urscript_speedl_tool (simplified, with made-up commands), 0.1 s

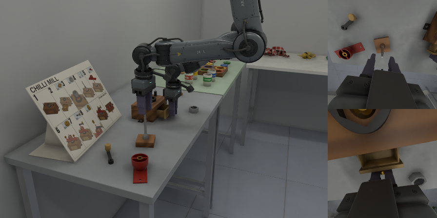R 43 553 1290, 0 100 -1, 38 0 92, 17. L -71 433 1045, 0 100 0, 42 0 91, 40. Base. Camera 581, 0 38 92, 100 0 0

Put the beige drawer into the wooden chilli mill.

right: speedl(in_tool([0.094, 0.002, -0.001, 0.00, 0.00, 0.00]), a=5)
right: rq_move(255)
left: speedl(in_tool([0.000, 0.000, 0.000, 0.00, 0.00, 0.00]), a=5)
left: rq_move(148)
set_base([0.000, 0.000, 0.00])
